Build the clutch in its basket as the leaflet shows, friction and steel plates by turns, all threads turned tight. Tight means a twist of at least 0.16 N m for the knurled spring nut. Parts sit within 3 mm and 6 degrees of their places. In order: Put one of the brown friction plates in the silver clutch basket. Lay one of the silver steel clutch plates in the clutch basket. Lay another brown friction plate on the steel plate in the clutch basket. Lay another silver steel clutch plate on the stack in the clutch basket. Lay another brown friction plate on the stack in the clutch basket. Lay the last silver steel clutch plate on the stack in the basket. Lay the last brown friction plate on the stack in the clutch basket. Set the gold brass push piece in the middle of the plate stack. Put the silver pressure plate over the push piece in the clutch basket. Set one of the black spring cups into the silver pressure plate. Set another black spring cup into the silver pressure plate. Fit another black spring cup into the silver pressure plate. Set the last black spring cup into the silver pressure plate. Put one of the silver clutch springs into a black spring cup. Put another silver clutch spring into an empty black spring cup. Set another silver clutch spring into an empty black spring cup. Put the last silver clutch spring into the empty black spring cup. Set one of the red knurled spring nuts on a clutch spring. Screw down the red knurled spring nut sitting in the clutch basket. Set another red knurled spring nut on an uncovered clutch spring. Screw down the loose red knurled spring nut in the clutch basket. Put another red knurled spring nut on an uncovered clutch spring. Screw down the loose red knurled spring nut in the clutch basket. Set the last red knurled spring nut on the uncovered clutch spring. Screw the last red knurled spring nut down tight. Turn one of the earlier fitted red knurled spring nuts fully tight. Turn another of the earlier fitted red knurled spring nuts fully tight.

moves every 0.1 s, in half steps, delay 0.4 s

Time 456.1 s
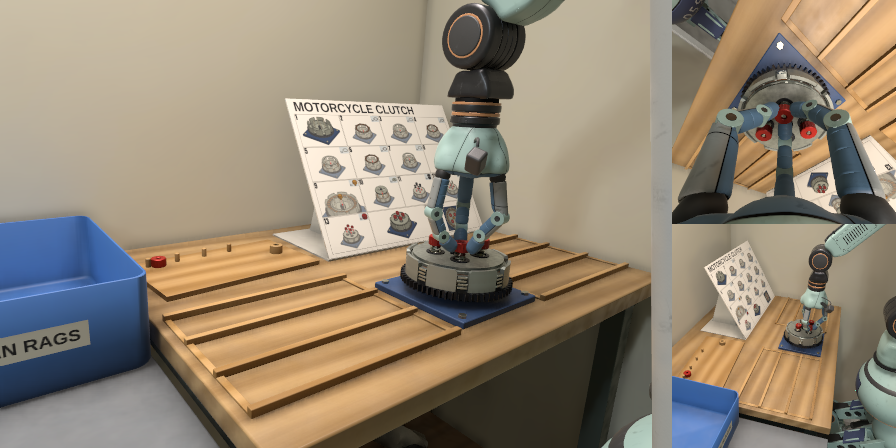C514 R544540402500600500441500581015t500485647i513508646m487509646e584421351

R501498502500612500500
R501498502500610500500
R500498500500612500500
R500498500500612500500m521483484
R500498500500610500500
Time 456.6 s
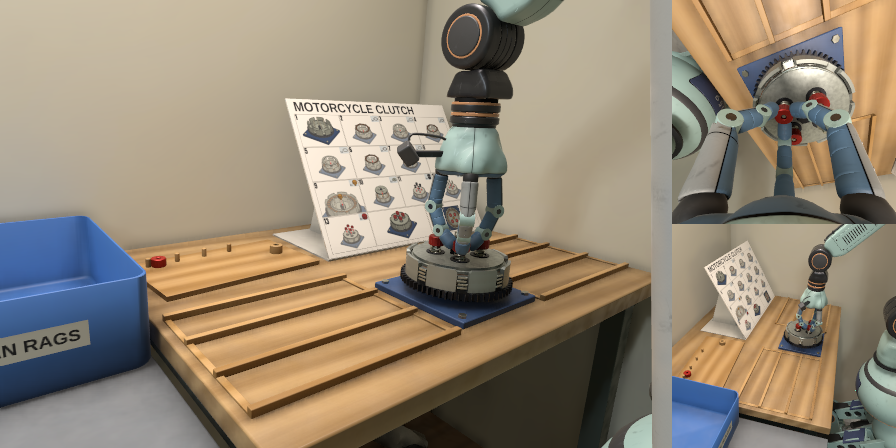C514 R544540402500600500540500592015t500485647i513508646m487508646e584421351

R500498500502610499500
R500498500502612499500
R500498500500612500500
R500498500500602500500
R500498500500566500500
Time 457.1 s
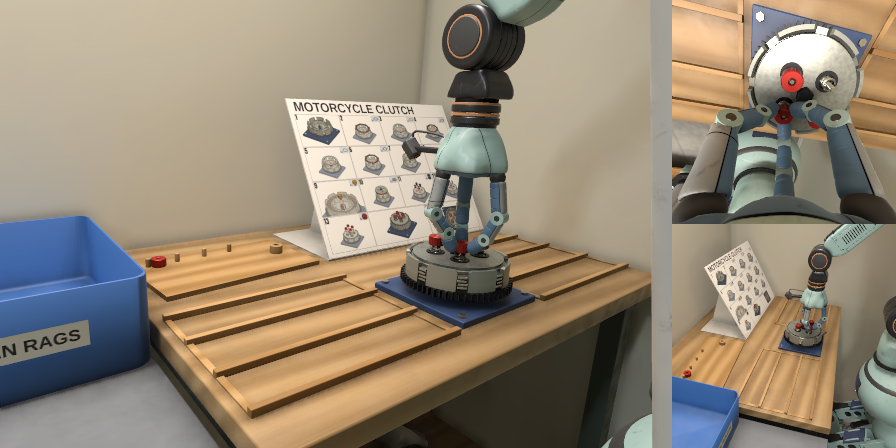C514 R544540402500600500599500513015t500485647i513508646m487508646e584421351

hold
Ri479487485m521482484
hold
hold
hold
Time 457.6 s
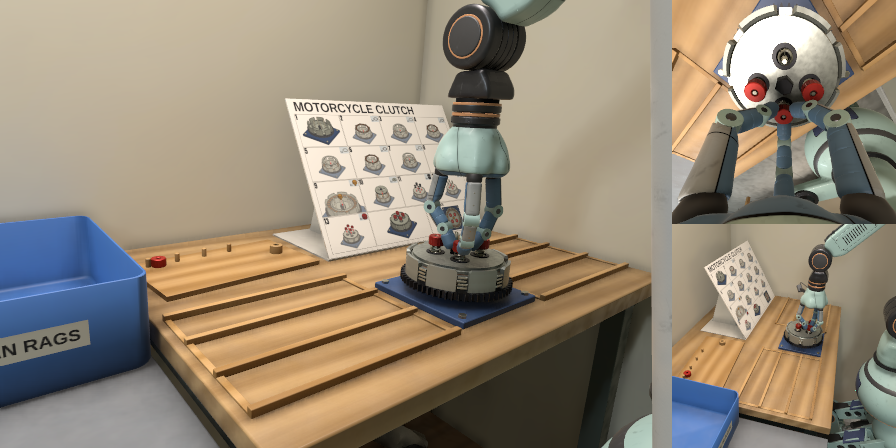C514 R544540402500600500578500437015t500485647i513508646m487508646e584421351

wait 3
R498496501500496500500t500510495i489493494m511490493
R498496501500482500500t500499500i499500500m501500500
R500494500500442500500t500498500i502501500m498501500
R500492500500402500500t500496500i503502500m497502500
R500496500500386500500t500496499i503501499
R500500500500382500500
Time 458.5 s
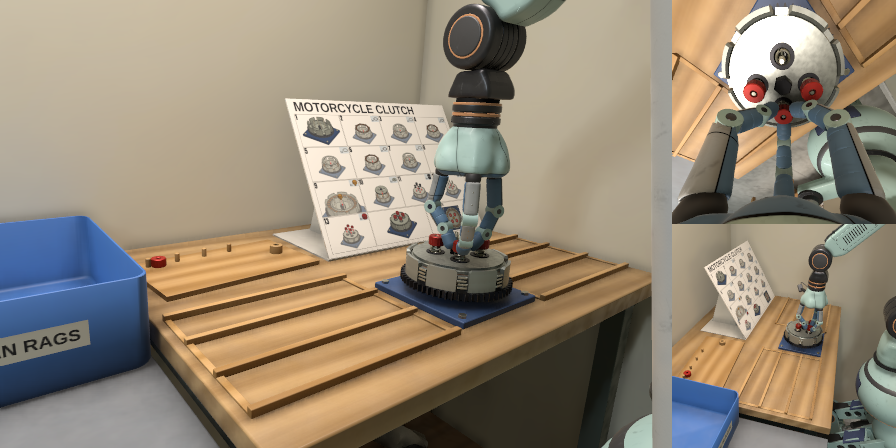C514 R544540402500600500579500439016t500485647i514508646m486508647e584421351

R500500500500380500500t500498500m499501500
R500500500500380500500
R500500500501382502500i501500501
R500500500500380500500
R500500500500380500500
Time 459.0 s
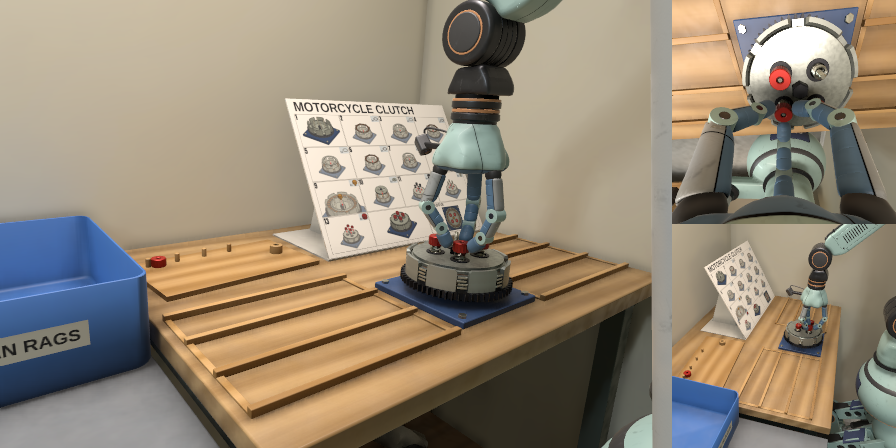C514 R544539402500600500596500528024t500479646i517510646m483510647e585421350

R500500500500380500500
R500500500500380500500
R500500500500380500500
R500500500500380500500
R500500500500380500500
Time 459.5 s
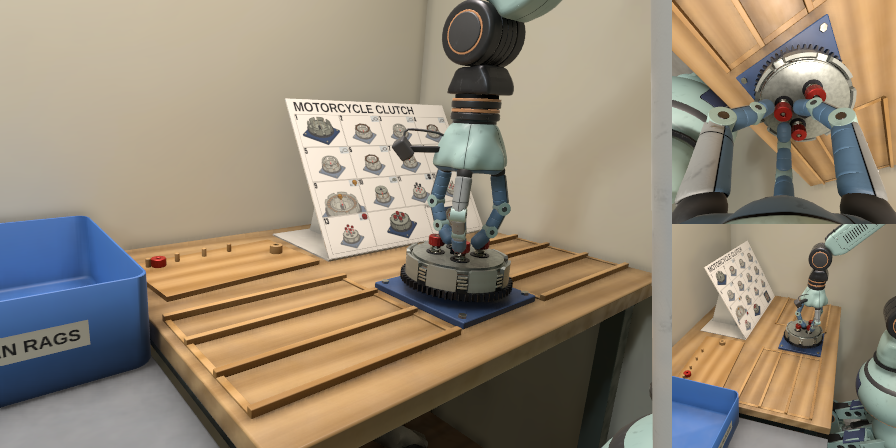C514 R544539402500600500518500598026t500479647i518510647m482510647e585421350

R500500500500382500500
R500500500500382500500
R500500500500380500500
R500500500500380500500
R500500500500382500500
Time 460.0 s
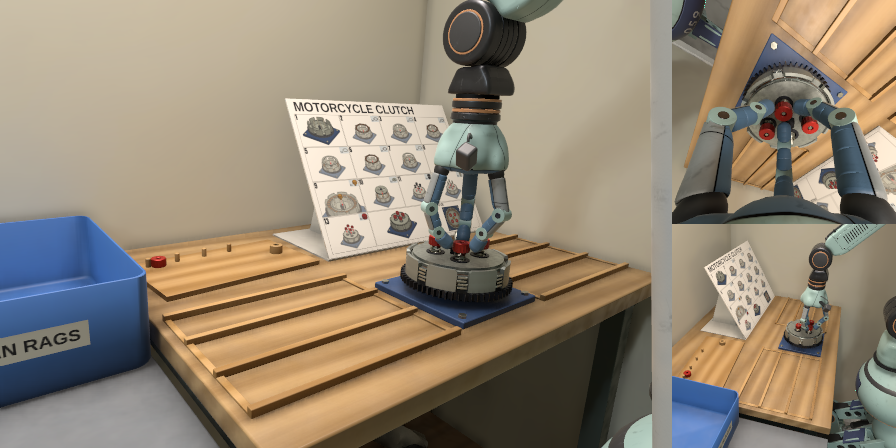C514 R544539402500600500419499559026t500479647i518510647m482510647e585421350

R500500500500380500500
R500500500500380500500
R500500500500380500500
R500500500500382500500
R500500500500382500500
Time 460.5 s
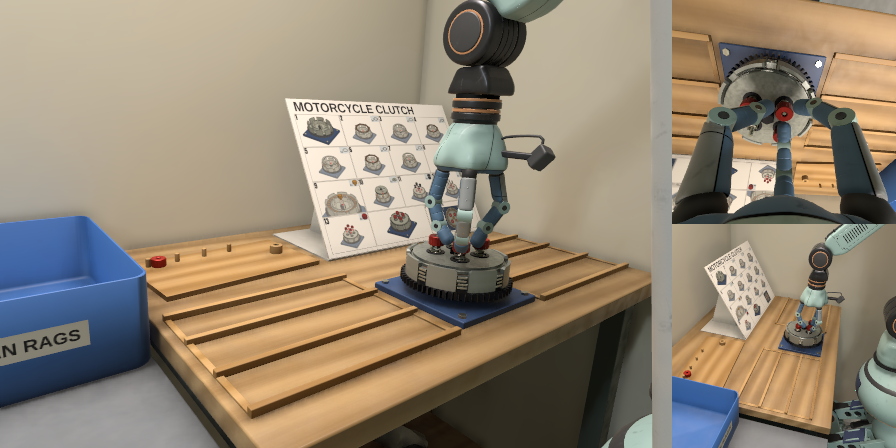C514 R544539402500600500406500465026t500479647i518510647m482510647e585421350

R500504500501380502500
R500506500501386502500
R502504499500430500500
hold
R500500500
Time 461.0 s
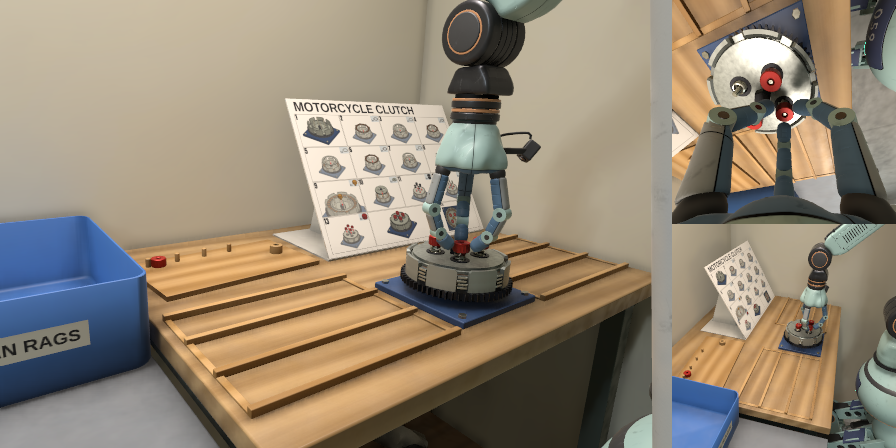C514 R544539402500600500490500401026t500479647i518510647m482511647e585421350

hold
hold
hold
hold
R500502500
hold
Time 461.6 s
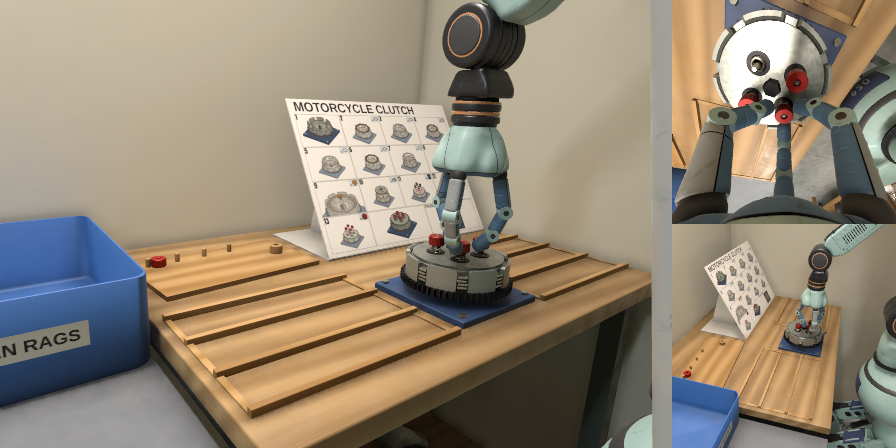C514 R544540402500600500543500409026t500479647i518510647m482510647e584421351

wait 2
R500500500500504500500t500505500i495497500m505497500
R500500500500516500500
R500500500500540500500t500505500i495497500m505497500
R500500500500564500500t500505500i499500499m501499499
R500500500500576500500t500504498i493497496m507495496
R500500500500578500500t500511494i483492491m516489490
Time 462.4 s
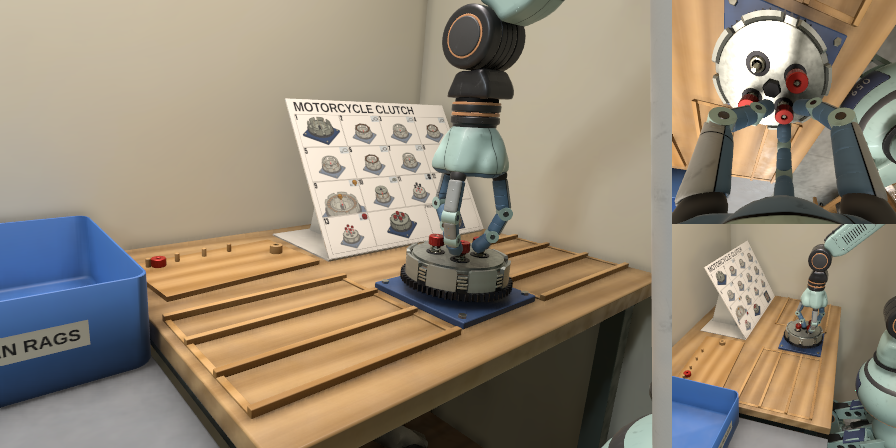C514 R544540402500600500540500408022t500481647i516509647m484509647e584421351

R500500500500578500500t500517490i475488485m524485484
R500500500500576500500t500518490i475488484m524485483
R500498500500578500500m524485483
R498498501500578500500
R498498501500578500500i475490485
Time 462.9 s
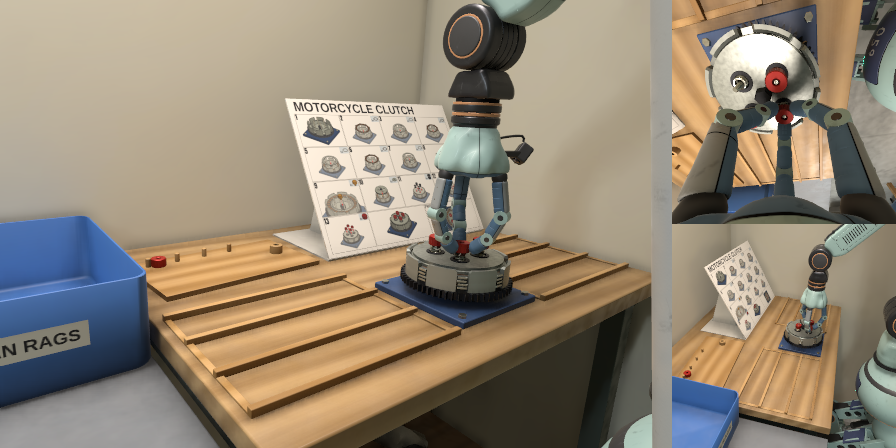C514 R544540402500600500480500402015t500485646i514507646m486509647e584421351

R498498501500576500500
R498498501500576500500
R498498501499576498500
R498498501500578500500
R498498501500578500500
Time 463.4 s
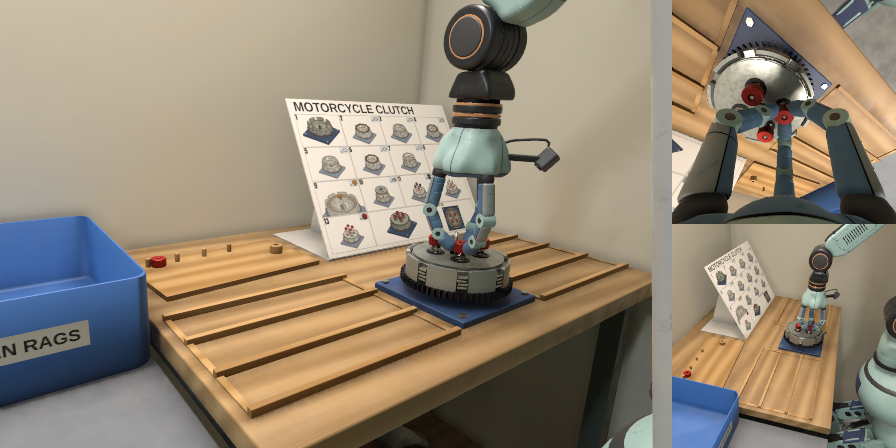C514 R544540402499600500420500440014t500485646i514506646m487509646e584421351

R498498501500578500500i474491485m523484484
R500498503500578500500
R500498503500578500500
R500498503500578500500
R500498503500576500500i474492484
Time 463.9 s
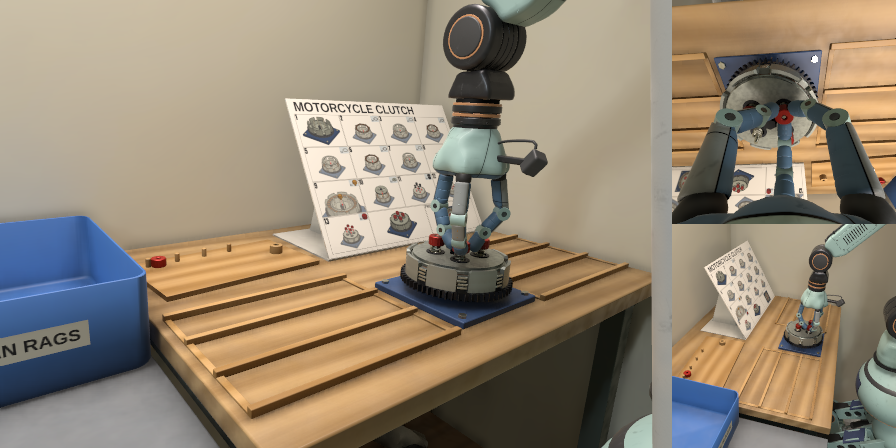C514 R544540402500600500400500507014t500485646i514506646m487508646e584421351

R500498503500578500500
R500498503500578500500
R501498502500578500500
R501498502500576500500
R501498502500576500500
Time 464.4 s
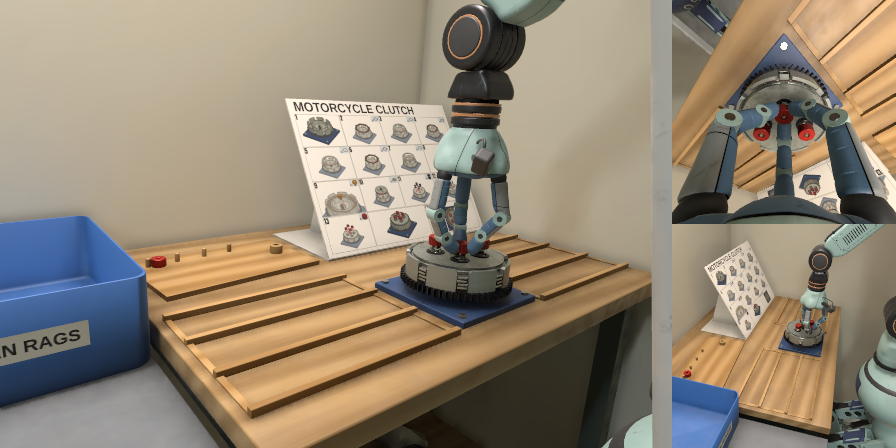C514 R544540402500600500430500572014t500485646i514506646m487508646e584421351

R501498502500578500500
R501498502500578500500
R501498502500576500500
R501498502500578500500
R501498502500578500500
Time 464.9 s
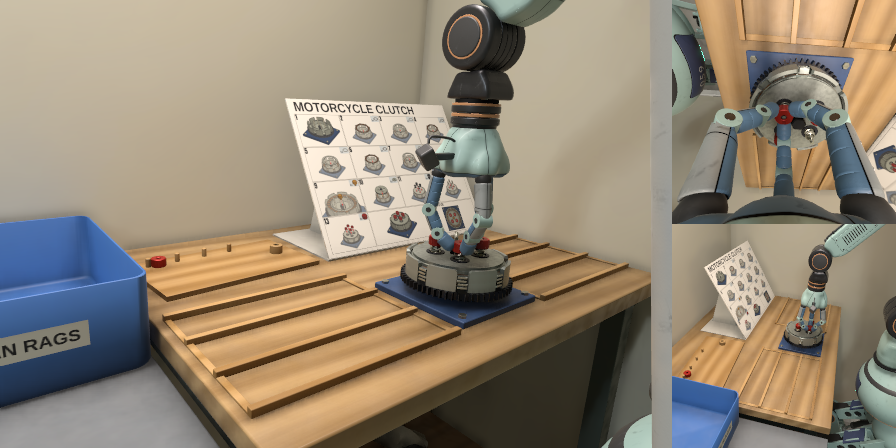C514 R544540402500600500495500600014t500485646i513507646m486508647e584421351

R503498500500576500500
R503498500500578500500
R503498500500578500500
R502498499500576500500
R502498499500578500500i475492485m524486484
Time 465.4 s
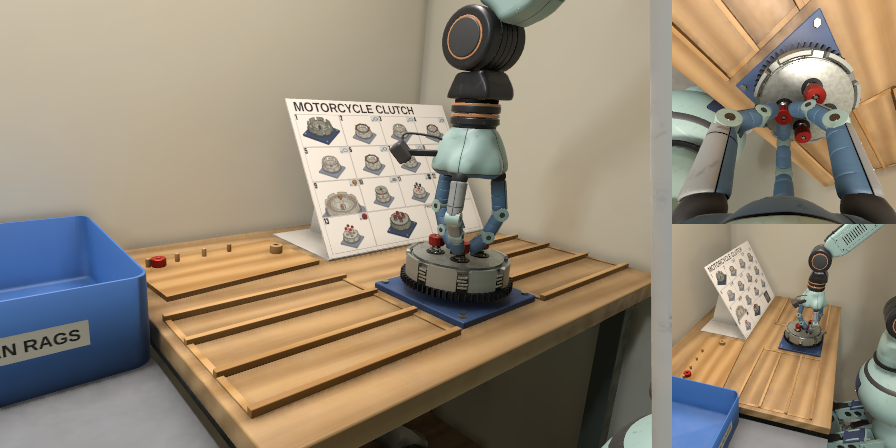C514 R544540402500600500562500578014t500485646i513507646m486507647e584421351

R502498499499578498500
R502498499499578498500
R502498499500578500500
R502498499500576500500
R502498499500576500500
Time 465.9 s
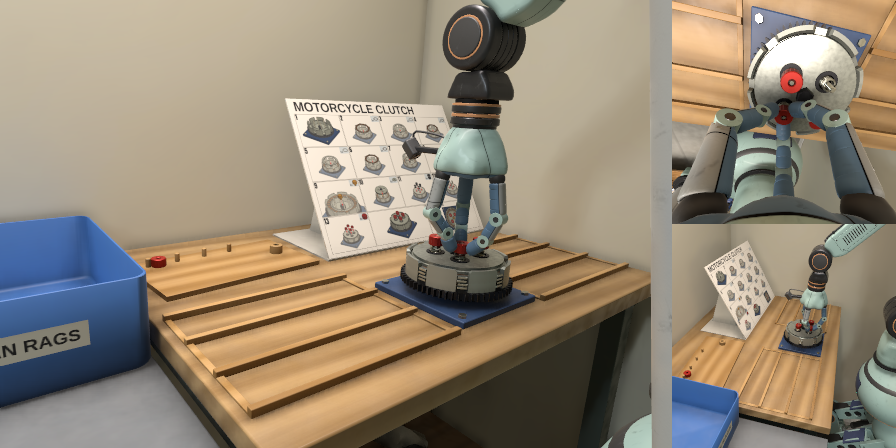C514 R544540402500600500599500517014t500485646i513507646m486507647e584421351

R500498500500572500500
R499498498500544500500
R499498498500516500500
hold
Ri475492485m525486484
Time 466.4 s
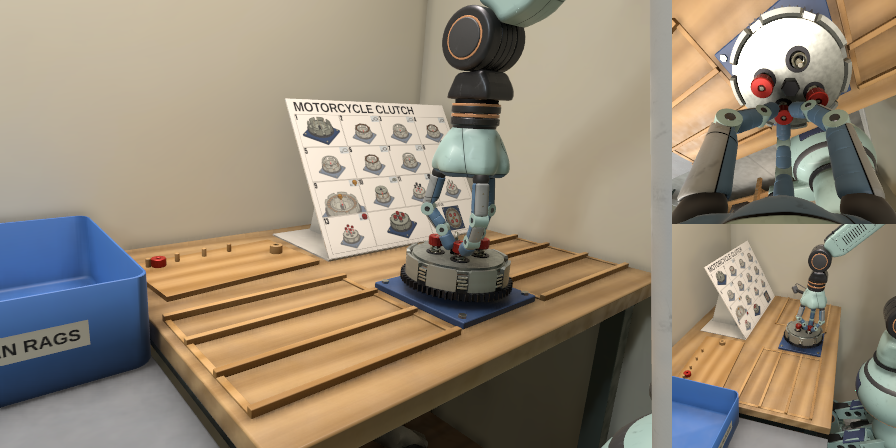C514 R544540402500600500585500448014t500485646i513507646m486508647e584421351

Rt500513493i481493489m519489488
R499498498500494500500t500504498i493498497m507496497
R499498498500480500500t500499500i501500500m499500500
R500496500500442500500t500497500i502501500m497501500
R500494500500402500500t500496500i503502500m497502500
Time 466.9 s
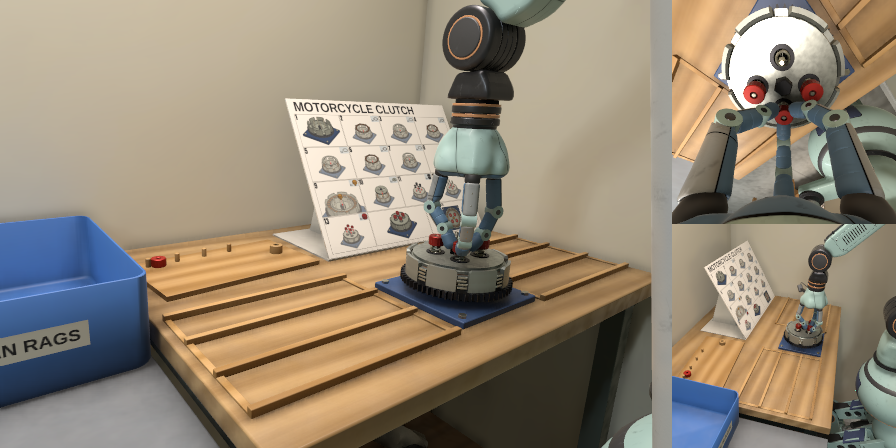C514 R544540402500600500577500437015t500485646i513508646m486508647e584421351

R502496499500384500500
R500498500500380500500t500499500
R500500500500380500500i502501500
R500500500500380500500t500499500
R500500500500382500500
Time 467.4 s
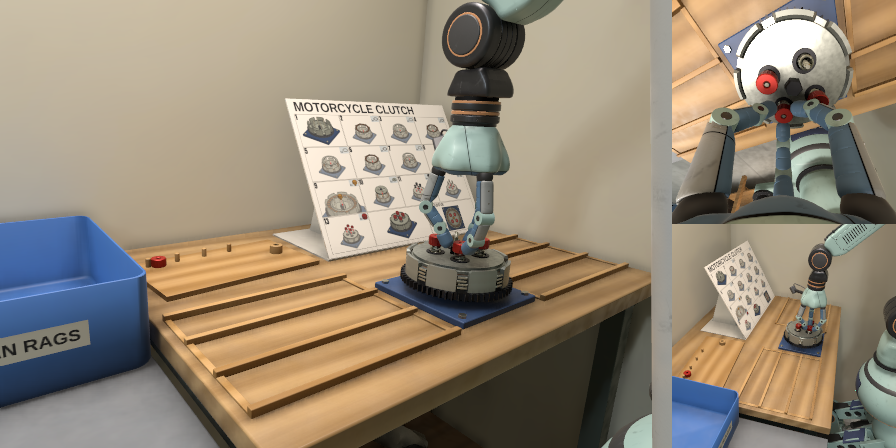C514 R544540402500600500600500495023t500481646i516509646m482509647e585421350

R500500500500380500500
R500500500498380501500m500501499
R500500500498380501500
R500500500500380500500
R500500500500380500500
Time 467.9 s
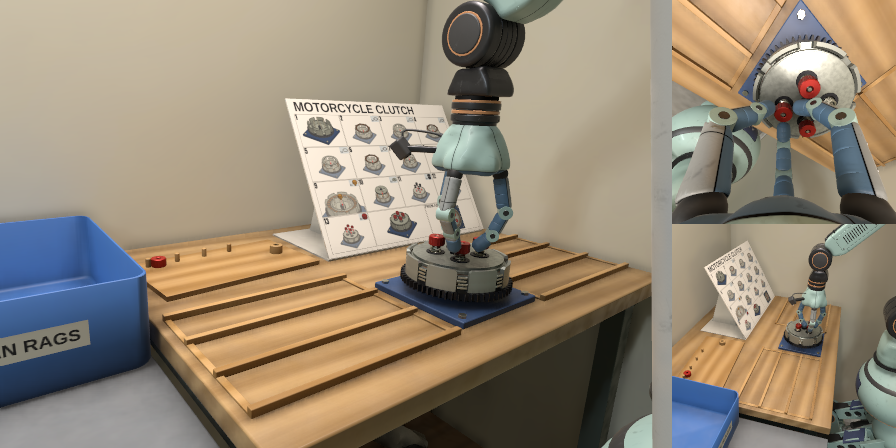C514 R544539402500600500549499587025t500479646i518510647m482510647e585421350

R500500500500382500500
R500500500500382500500
R500500500500380500500
R500500500500378500500
R500500500500380500500
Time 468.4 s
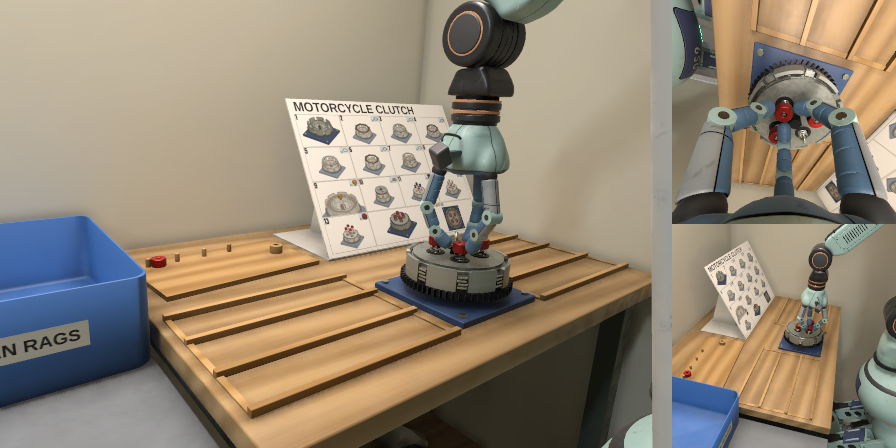C514 R544539402500600500443500582026t500479646i518510647m482511646e585421350

R500500500500380500500
R500500500500380500500
R500500500500380500500
R500500500500380500500
R500500500500378500500
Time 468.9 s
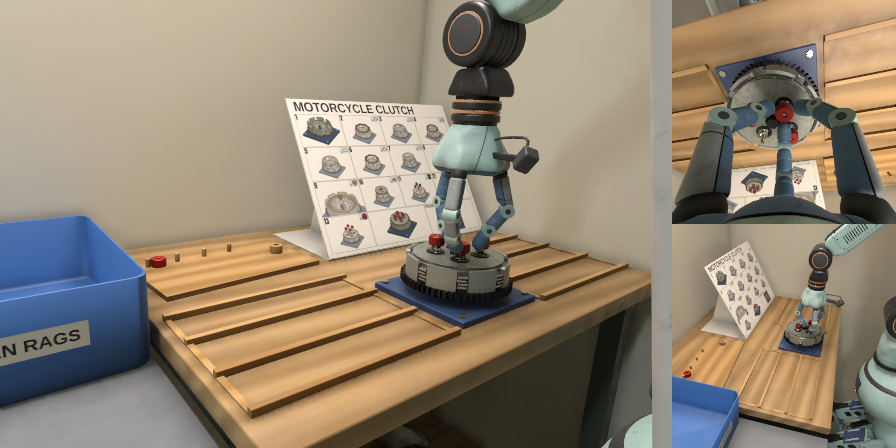C514 R544539402500600500401500485026t500479646i518510647m482511646e585421350

R500500500500382500500
R500502500500382500500
R500504500500382500500
R500504500500388500500
R500504500500430500500
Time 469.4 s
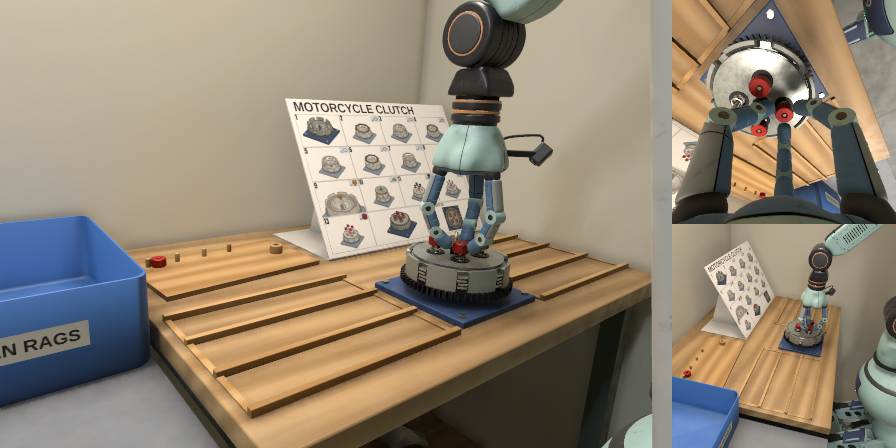C514 R544539402500600500470500405026t500479646i518510647m482511646e585421350

R500502500
R500500500501496502500
hold
R500500500500500500500
R500500500t500504500i496498500m503498500
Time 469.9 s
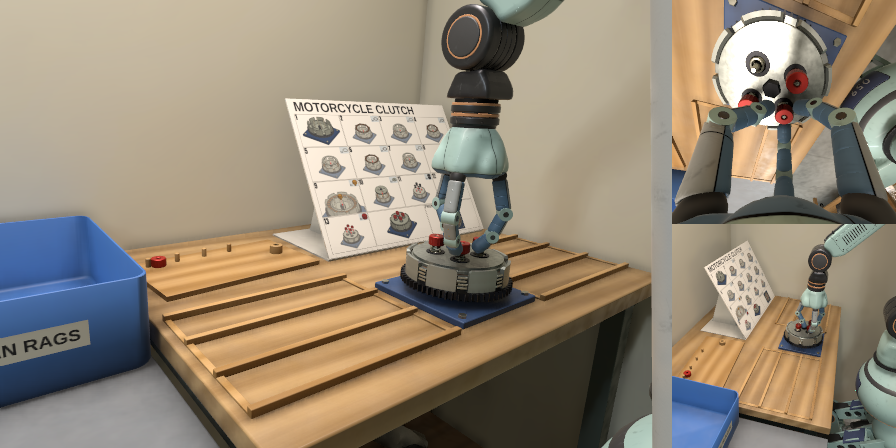C514 R544540402500600500544500410026t500479646i518510647m482511646e584421351

R500500500500506500500
R500500500500516500500t500504500i496497500m503498500
R500500500500540500500t500504500i496497500m504498500
R500500500500564500500t500501500i499499500m500499500
R500500500500576500500t500507497i490495495m509495496
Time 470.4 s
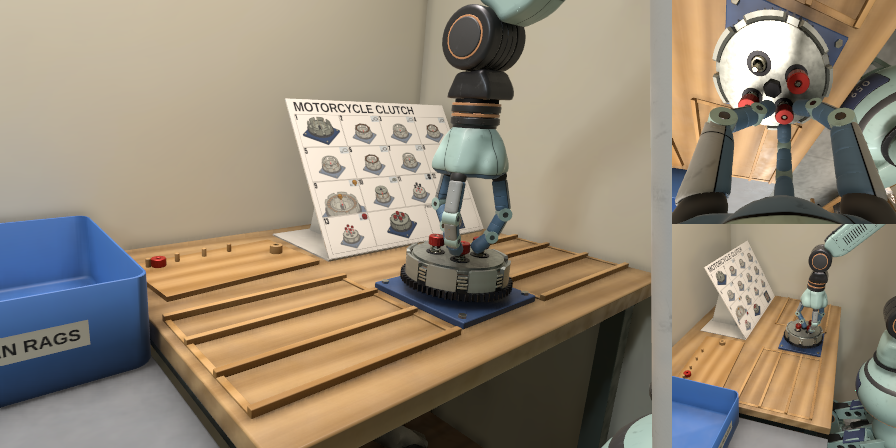C514 R544540402500600500543500410022t500481646i517510647m483510646e584421351

R500500500500578500500t500513493i480491488m517489489
R500500500500578500500t500518490i475489483m523486484
R500500500500576500500
R500498500500576500500t500516491
R497498500500576500500i476491485
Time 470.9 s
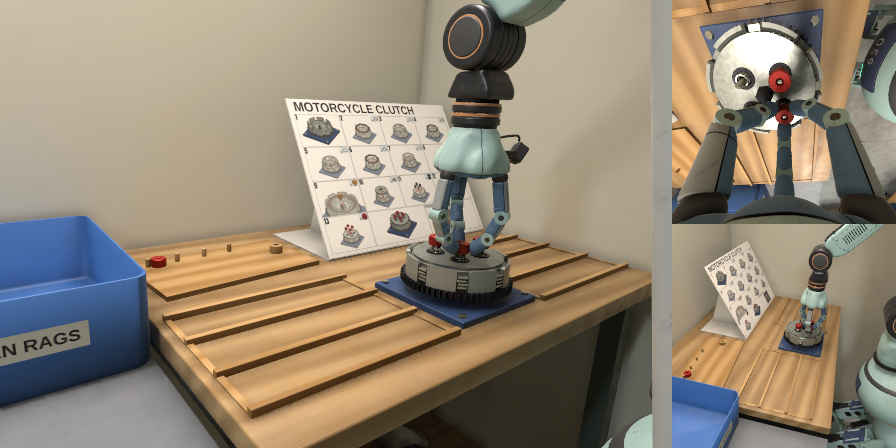C514 R544540402500600501488501401016t500485646i515506646m486509646e584421351

R497498500500578500500
R498498501498578501500i475492485m521486486
R498498501498578501500
R498498501500576500500
R498498501500576500500
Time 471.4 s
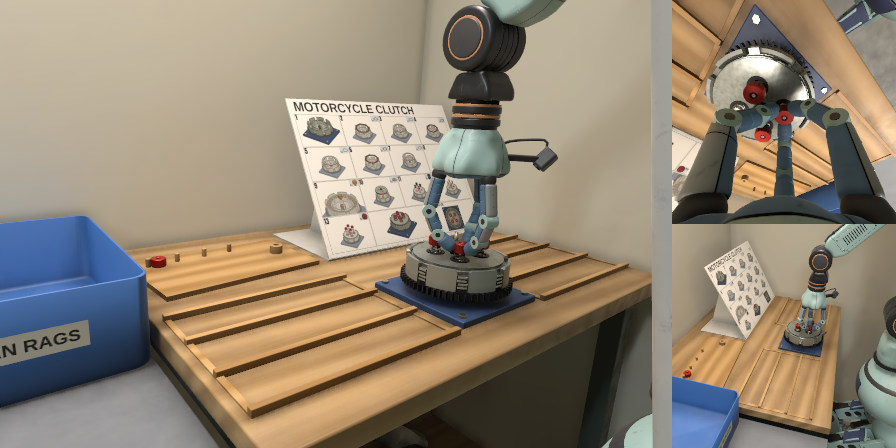C514 R544541402500600501425500434014t500485645i514505646m487509646e584421351

R498498501500578500500
R498498501500578500500
R498498501500578500500i475493485
R500498503500578500500
R500498503500578500500
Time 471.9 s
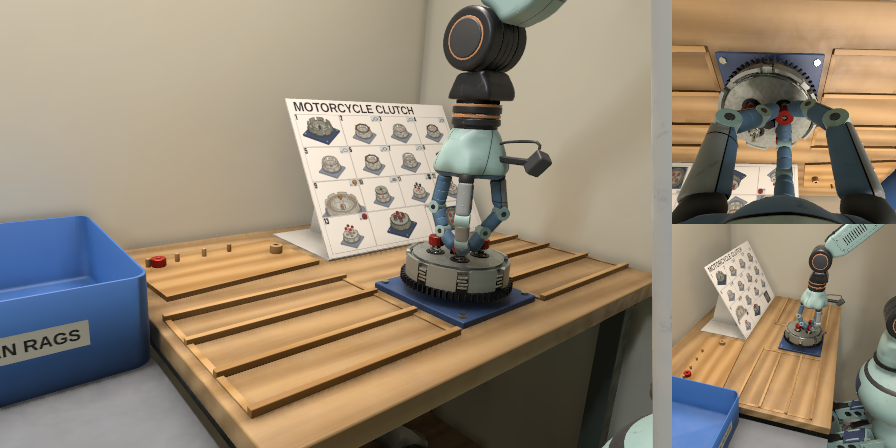C514 R544541402500600500400500500014t500486645i514506646m486508646e584421351

R500498503500578500500
R500498503500578500500
R500498503500576500500i474494485m521485486
R500498503500576500500
R500498503500578500500
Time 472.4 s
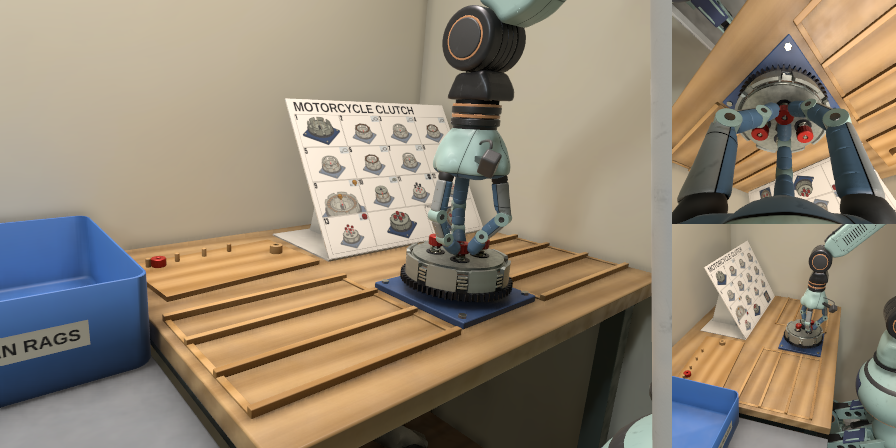C514 R544541402500600500425500566014t500486645i514506646m486508646e584421351

R500498503500578500500
R503498503500578500500
R503498503500578500500
R501498502500578500500
R501498502500580500500i474495485m521485485
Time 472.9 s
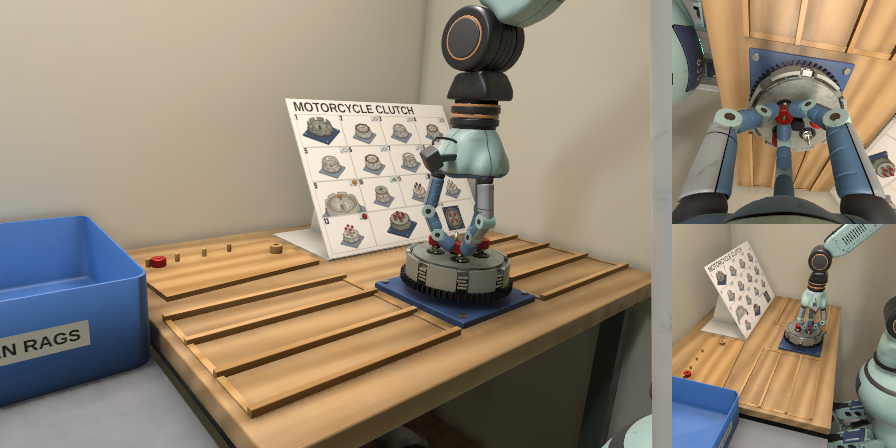C514 R544541402500600500487500599014t500485645i514506646m486508646e584421351

R501498502500578500500
R501498502502578499500
R501498502502578499500i473497485m520484485
R503498500500574500500
R503498500500556500500
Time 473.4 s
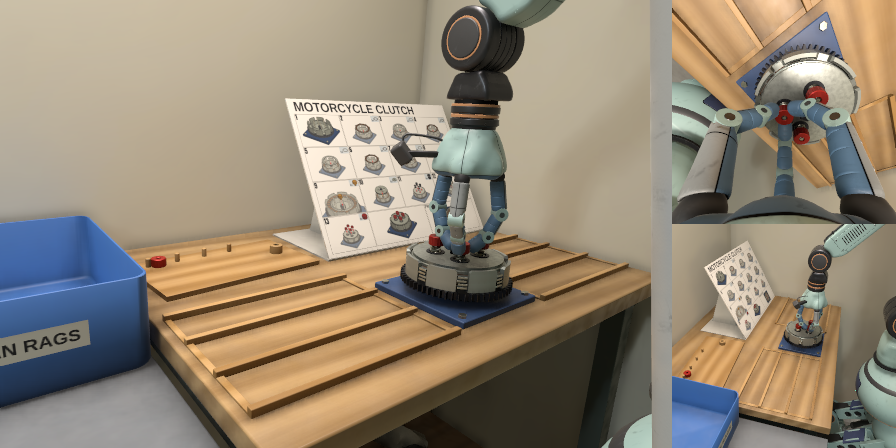C514 R544541402500600500556500583014t500486645i514505646m487509646e584421351

R503498500500538500500i472498485m520482485
R503498500500528500500
R503498500500526500500
R500500500500498500500i471500485m519480484
hold
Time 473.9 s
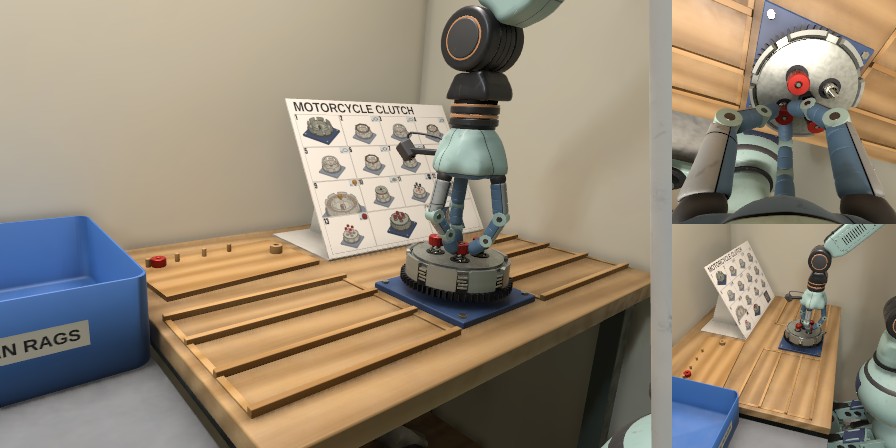C514 R543541402500600500592500539015t500486645i514504646m487510646e584421351

Rt501515492i471501485m517479485
hold
hold
Rt501512494i475496487m517482487
R504498499t500505498i489500496m507492496
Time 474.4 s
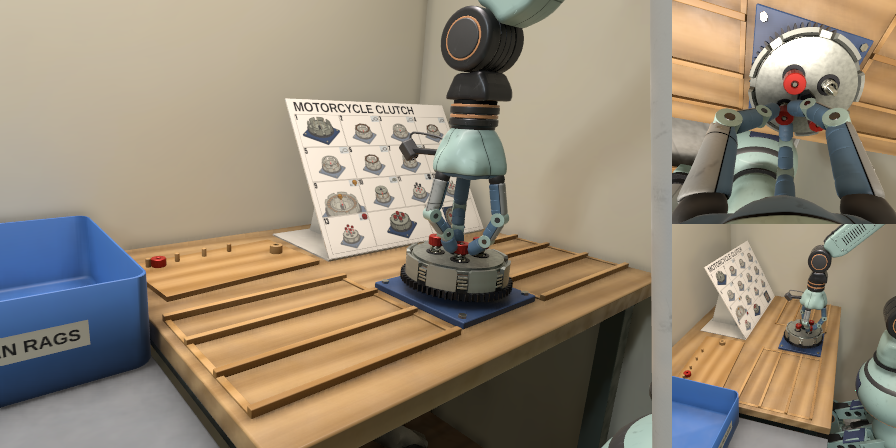C514 R543541402500600500593500536015t500486645i514505646m487510646e584421351

R504494499t500499500i501500500m499500500
R502492499t500498500i502502500m497502500
R502492499t500497499i502503499m496502500
hold
Rm499501500
Ri500501500
R498498501t500498501i503503501m498500500
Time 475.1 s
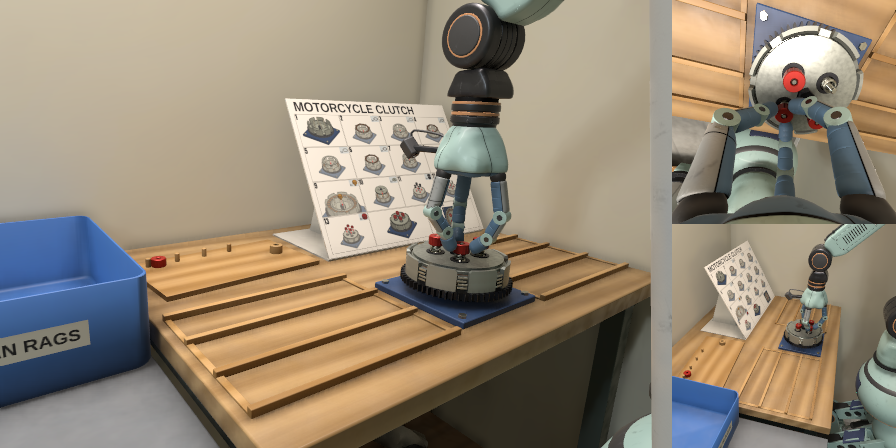C514 R544539402500600500593500536021t500482646i517506646m484512646e585421350

R491482502t500497501i503504501
R480468504500496500500t500496501m497499500
R452468509500490500500
R424478515500484500500
R398488522499478498500i500501500
R383498524500476500500
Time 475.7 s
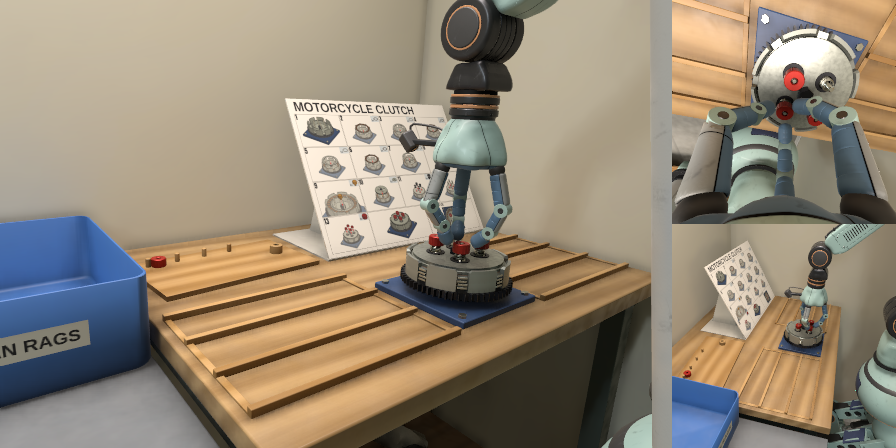C514 R543537402500600500593500536027t500479646i520510646m482512646e585421350

R379504525498474501500
R379508525500474503500
R379512525500472503500
R380514523501470502500
R380516523501470502500
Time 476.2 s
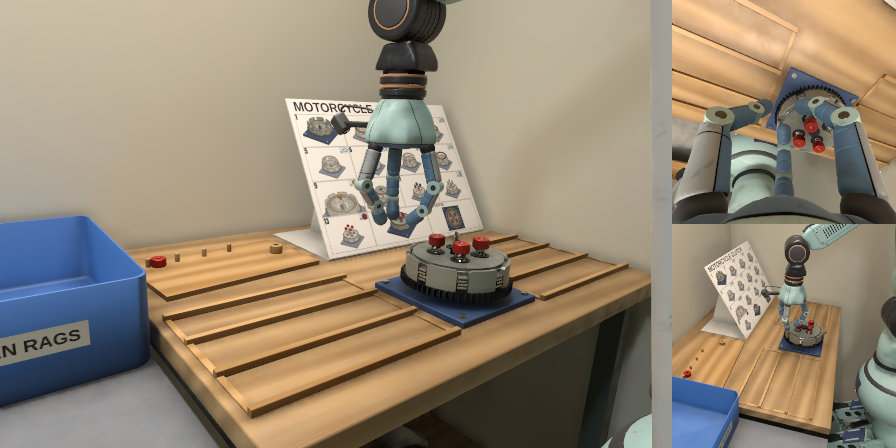C514 R515533408501600500584499554030t500477646i520511646m480512646e572424363

R380518523500470503500
R382518525500470503500
R380520526500470503500
R382522525500472503500
R382524525501472502500
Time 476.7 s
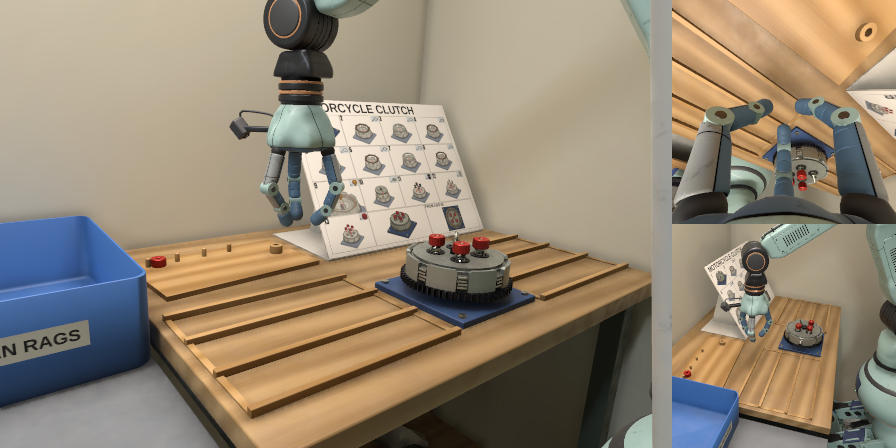C514 R483536414501600500567500575030t500477646i520511646m480512646e549436376

R382526525501474502500
R387526525501476502500
R410522521500476503500
R438518514500478503500
R465512509501484502500
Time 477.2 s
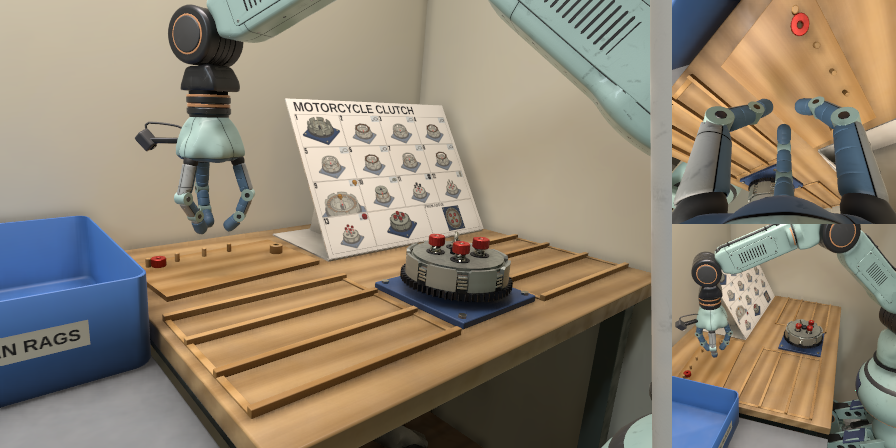C514 R454541420501600500547500588030t500477646i520511646m480512646e530452382

R481510506501490502500
R490506503
hold
hold
hold
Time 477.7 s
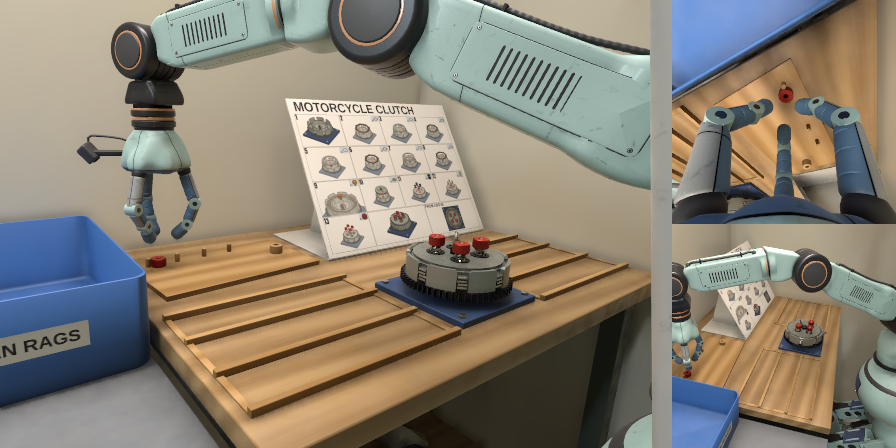C514 R435546424501600500529500596030t500477646i520511646m480512646e512478385

R501514502
R501528502
R500540500
R502542499
R500534500
R500520500
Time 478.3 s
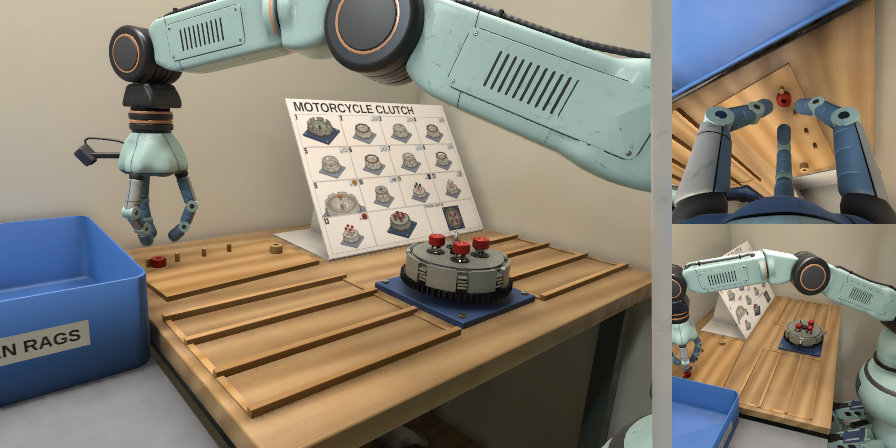C514 R435548424500600500529500596030t500477646i520511646m480512646e512479386

R500508500
R500502500
hold
hold
Rt500504501i497498501m503498501
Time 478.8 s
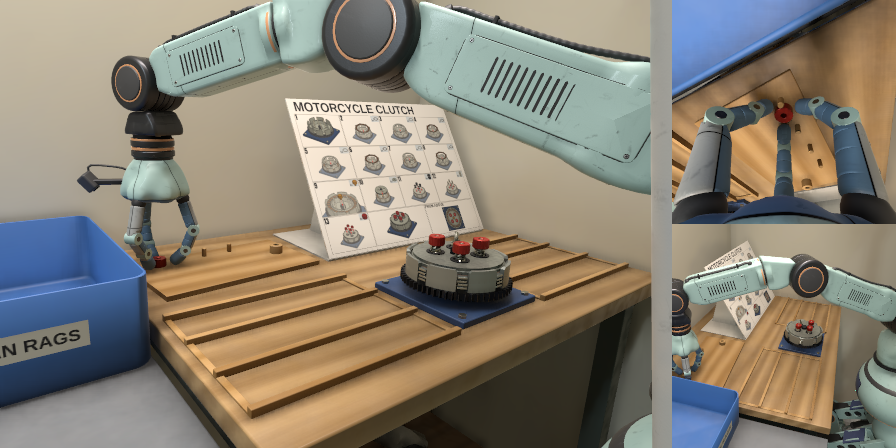C514 R435556424500600500529500596030t500477646i520511646m480512646e511481386

hold
Rt500504500i496498500m504498500
Rt500506500i495497500m505497500
Rt500506500i495497500m505497500
hold
Rt500502499i497499499m503498499
Rt500505497i493496496m507496496
